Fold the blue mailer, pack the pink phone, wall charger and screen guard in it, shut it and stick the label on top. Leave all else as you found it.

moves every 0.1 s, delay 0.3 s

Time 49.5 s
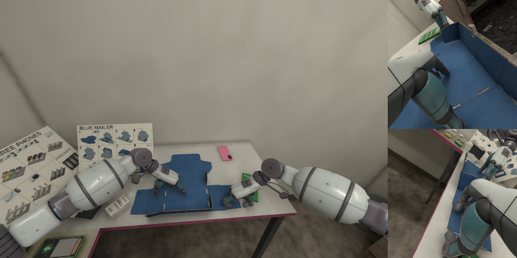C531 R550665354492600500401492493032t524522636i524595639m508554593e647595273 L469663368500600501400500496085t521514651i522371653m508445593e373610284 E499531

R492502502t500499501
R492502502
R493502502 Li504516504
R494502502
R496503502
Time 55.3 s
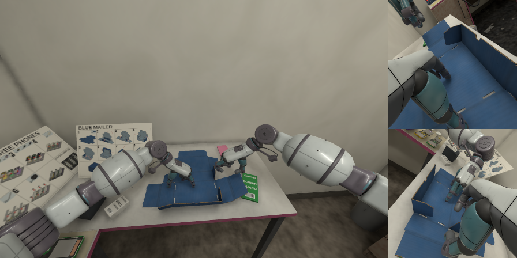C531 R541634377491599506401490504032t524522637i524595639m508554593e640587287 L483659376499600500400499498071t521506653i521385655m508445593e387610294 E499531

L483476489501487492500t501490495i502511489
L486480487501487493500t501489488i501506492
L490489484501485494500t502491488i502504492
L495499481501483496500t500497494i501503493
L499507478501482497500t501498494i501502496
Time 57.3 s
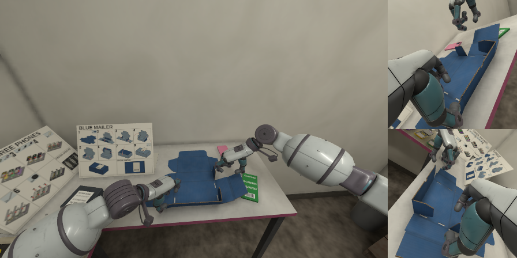C531 R542634377491599506401490504032t524522637i524595639m508554593e640587288 L474646348514597520446525420033t523479637i524405639m508445593e361621248 E499531

R501499497
hold
hold
hold
Rt500499500i500501501
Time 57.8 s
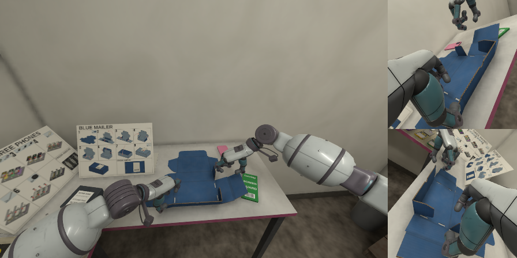C531 R542634376491599506401490504032t524522637i524595639m508554593e640587287 L474646348514597520445525420033t523479637i524405639m508445593e361621248 E499531

Rt500495506i500507508m500500509
Rt500484514i502519515m498510533
Rt501473515i503524514m497542555
Rt498472508i505525506m497572549
Rt498481502i505514501m499565527
Ri503507499m501532506
Rt499496499m501513499
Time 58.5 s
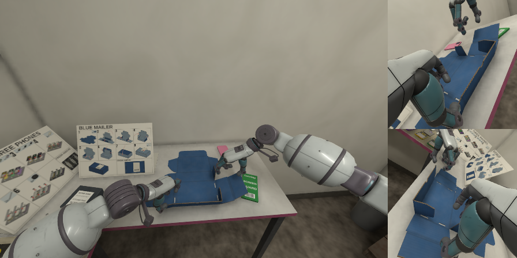C531 R542634376491599506401490504063t524506651i525614653m507564628e640587287 L474646348514597520445525420033t523479637i524405639m508445593e361621248 E499531

hold
Rm500505500
hold
hold
hold
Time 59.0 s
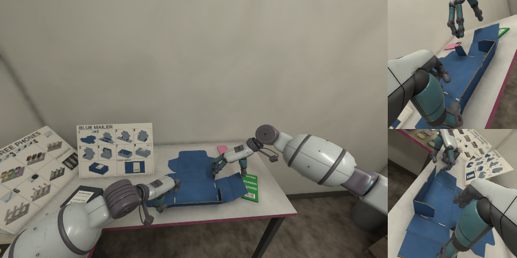C531 R542634376491599506401490504119t522486652i529630654m506630654e640587287 L474646348514597520445525420033t523479637i524405639m508445593e361621248 E499531

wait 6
R480503499500499498500t500505502m500499500 L494501496
R461506497501499496500t500510502i500496501m500496500 L488502493
R449507496502499495500t500513502i500493501m500492500e477505523 L489502494
R450506496502500495500t500513501i500490501m500490500e477503522
R452507497502500496500t499510500i501490500m500489500e474504523
R455510497501500497500t499509500i501490500m500489500
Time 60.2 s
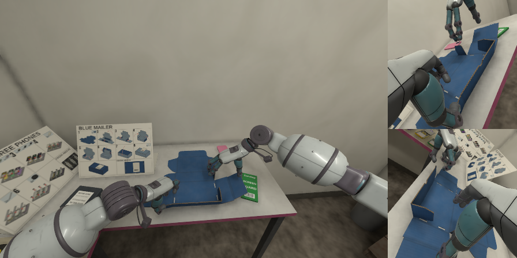C531 R532636375494600506400494503114t522493653i529627654m506628655e634589293 L471646346514597520445525420033t523479637i524405639m508445593e358618245 E499531

R466515497501500497500t500508500i500490500m500489500
R477520498t500503500i500490500m500489500 L499500500
R489526498t500502500i500496500m500495500
R497530499i500497500m500496500
R501531499
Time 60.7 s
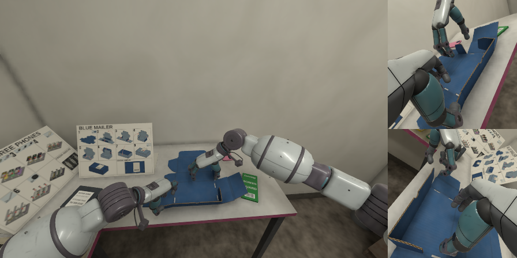C531 R512640374501600508400500503084t521508654i530612655m506613655e624592301 L470647346514597520445524420033t523479637i524405639m508445593e358618245 E499531

R500530500
R500525500501499500500t500501500i500498500m500499500e498507497
R500520500t501512499i500492499m500495499
R500514500t500500499i500500499m500500499
R500513499t500504500i500498500m500499500
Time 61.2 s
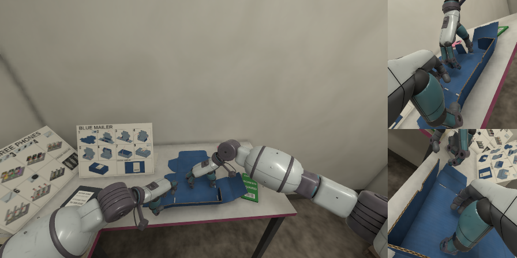C531 R509656373501600508400501503076t521510654i530606655m506606655e620599300 L470647346514597520445524420033t523479637i524405639m508445593e358618245 E499531

R501514500t500494500i500505501m500503501
R501518500t500497500i500506501
R501522500t500496500i500508501m500501500 L500501502
R502526500i500509501
Rt500496500i501511501
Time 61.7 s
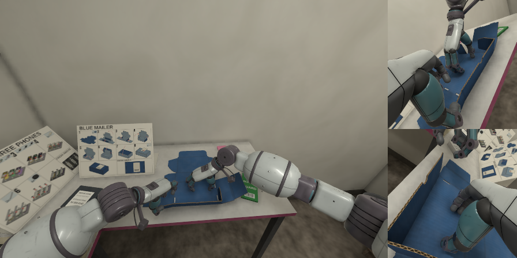C531 R509661374499600509400499502068t521514653i530600654m506604654e620601300 L470647346514597520445525420033t523479637i524405639m508445593e358618246 E499531

R503527500i501513501
Rt501496500i501514501
Rt501495500i501515501
Ri502516500
Ri502517500
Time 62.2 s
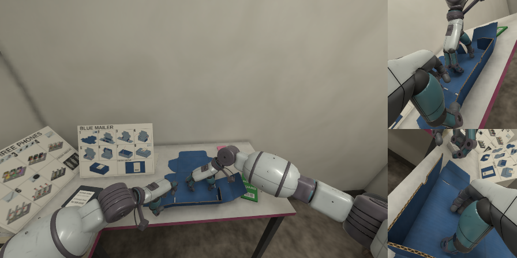C531 R508661375498600509400498502069t521513653i529599654m506605654e619601301 L470647347514597520445525420033t523479637i524405639m508445593e358619247 E499531

Rt501494501i502518500 L499500505
Rt501493501i502519500 L499500507
Rt501492501i502520500 L499501508
Ri502521500
Rt500490500i502522499 L500501505
R501527499i501523499
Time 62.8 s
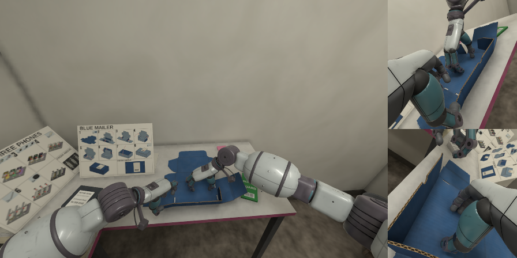C531 R509661375499600509400499502069t521514653i530600654m506605654e619601301 L470647347514597520445525420033t523479637i524405639m508445593e358619247 E499531

Rt500489500i501523499
Rt500488499i501524498 L500506504
L501518504
Rt500487499i502523498 L503530503
Rt501488500 L503535503
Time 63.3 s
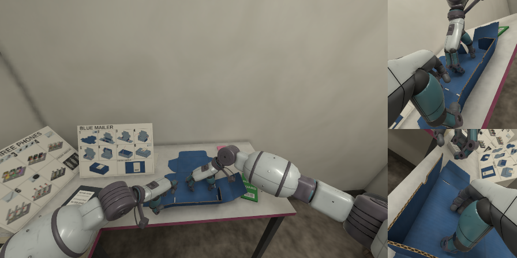C531 R509661375499600509400498502070t521514653i530603655m506605654e619601301 L470647348514597521445525420033t523479637i524405639m508445593e358619247 E499531

Rt501500501i500496501m500499500 L502530505500502500500
Rt502517500i499480502m500497500 L501517510500508500500
Rt503532498i498470502m500493500 L499505514499514500500
Rt504543494i499462500m500489499 L497497518499517500500
Ri499463500 L496496518499518500500
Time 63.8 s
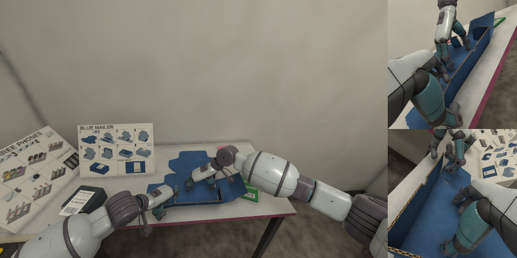C531 R508661375500600510400500502087t520506653i531624653m506604653e619601301 L471660348514597520444525421033t523479637i524405639m508445593e361623244 E499531

Rt504530495i500468499m500496499 L497497516500519500500
Rt501500500i500475499m500502500 L499498515500520500500
Rt498472505i501487501m500505502 L501499514499520499500e499481526
Rt498466505i501489501m500508502 L502501513499519499500e504487525
Rt498458504i501492501m500510501 L503502513499519500500
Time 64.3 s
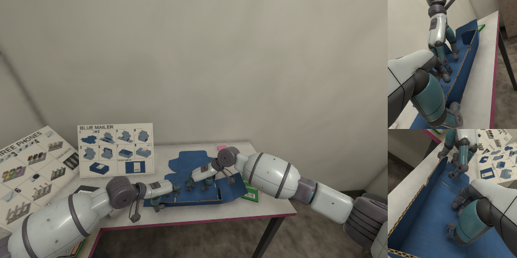C531 R507661374495599509400495502035t524546648i529609654m506593652e620602299 L471659354519597515422524442033t524479637i524405639m508445593e356611255 E499531

Rt498455503i501491501 L506503512499519500500
Rt499453501i502490501m500504500 L508503512499520500500
Rt499455500 L510503512499520500500
Rt500459498i501490501 L513501513499519500500t499499500
Rt501474496i501489501 L516499511499516500500
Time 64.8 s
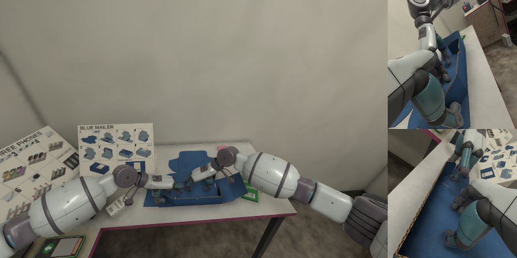C531 R507661375497600510400497502060t522527651i529608654m506605654e620602300 L472659359523597508407524471033t524479637i524405639m508445593e359606267 E499531

Rt500513501i501486501 L520495508499513500500t499499500
Rt500521502i501483500 L522492504499510500500
Rt500526503i501482500 L524492500500508500500e515499518
Rt501527502i501478500 L525496497500506501500
R504525500t502524500i501477500 L525500495
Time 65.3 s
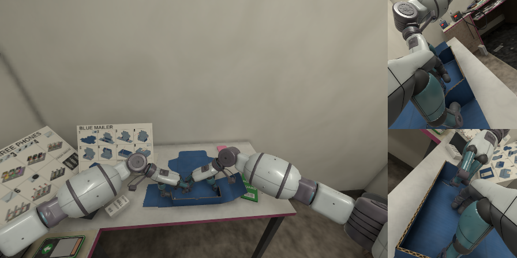C531 R508661375496600509400496502100t521489651i530614654m506605654e620602300 L481656362525597500403525500033t523479637i524405639m508445593e370609281 E499531

Rt502524500i500475500 L525503494499501500500
Rt502524499i500474499 L520505494
Rt503522499i500474499 L514506493499499500500
Ri500475499 L511506493
Rt504518500i500475499 L509506495500499500500
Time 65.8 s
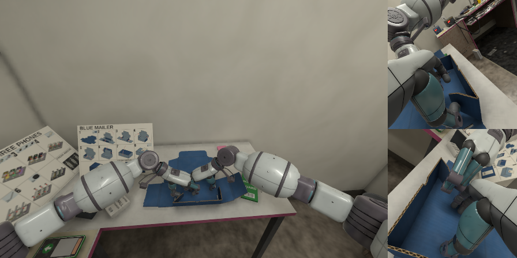C531 R508661375498600509400498502082t520505652i531611654m506605654e619601300 L491655359524597499403524505033t523479637i524405639m508446593e375610285 E499531

Ri499476499 Lt501499499
Rt504514501
Rt504512501i499477499
Rt504509501 Lt501500500
Rt504506501i500481499
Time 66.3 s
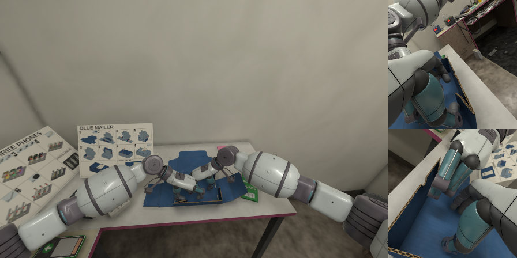C531 R508661375498600509400498502070t520515652i530605654m506605654e619602301 L496657356524597500403524504032t523478637i524405639m508445593e376612285 E499531

Rt503504501i500483499
Rt503502501i500485499 L501504502t501501501
Rt503500500i500487499 L502505502
Rt502498500i500488499
Rt502496500i500489499
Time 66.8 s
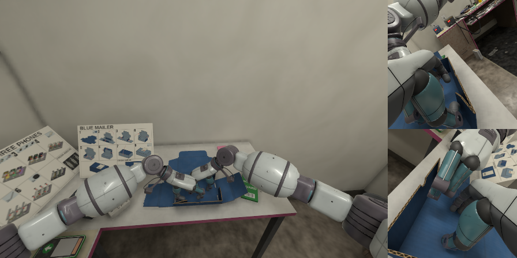C531 R508660375499600509400498502063t522519654i530599655m506605654e619601301 L496657356524597500403524504032t524478637i524405639m508445593e376612285 E499531

Rt502495500i500491499
Rt502494500i500492499
Rt502492501i500493500
Rt502491501i500494501 Lt499500500
Rt502489501i500496501
Rt501488501i500497501
Rt501486500i500498500
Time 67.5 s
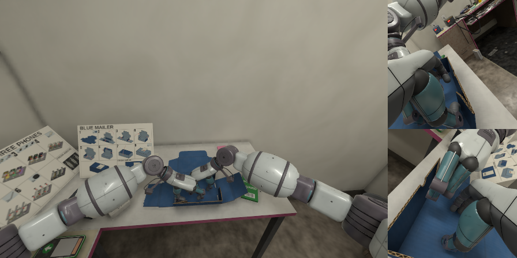C531 R507661375499600509400498502064t522518653i530599654m506605654e619601301 L496657356524597500403524504033t524479637i524405639m508445593e377612285 E499531

Rt501485500i500500501 Lt501500500
Rt501483500i500501501
Rt501483500i500502501
Rt501483500i500503501
Ri500504501
Rt501486499i500505500 L494501507
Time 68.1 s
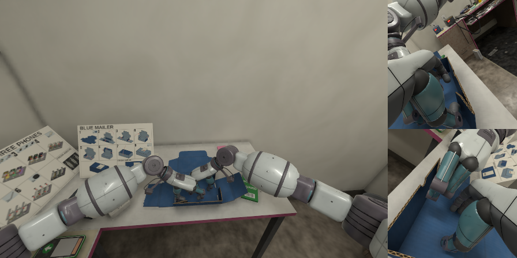C531 R507660375498600509400498502068t522514653i530600655m506605654e619601301 L496657356524597500403524504033t523479637i524405639m508445593e377612285 E499531

Rt501491499 L481497515499501500500
Rt501493499i500505500 L469495518e488489499
Rt501495500i501505501 L462497512500501500500e482488492
Rt501497500i501506501 L463493501500499498500e476490482
Rt500498500 L470480489499496493500e470492471
